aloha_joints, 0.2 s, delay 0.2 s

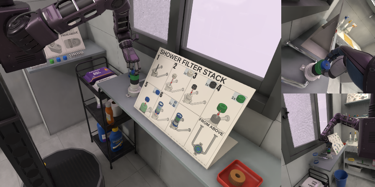R joints 118 21 -146 104 99 -78 165, 460 -211 132, 0 0 -100, -15 -99 0, 27, tips 12 19 104, 20 58 105, 5 59 106, -8 34 48, -18 34 43. Torso joints 727. Base. Camera -23 -885 587, 50 65 -58, 79 -61 -1
[2.052, 0.370, -2.553, 1.806, 1.735, -1.368, 2.876, 0.33, 0.012, 0.019, 0.104, 0.020, 0.058, 0.105, 0.005, 0.059, 0.106, -0.008, 0.034, 0.048, -0.018, 0.034, 0.043, 0.727, 0.000, 0.000, 0.000]

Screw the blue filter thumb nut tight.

[2.102, 0.487, -2.568, 2.063, 1.294, -1.271, 2.637, 0.51, 0.012, 0.013, 0.104, 0.020, 0.066, 0.105, 0.006, 0.066, 0.105, -0.008, 0.034, 0.052, -0.018, 0.033, 0.046, 0.727, 0.000, 0.000, 0.000]
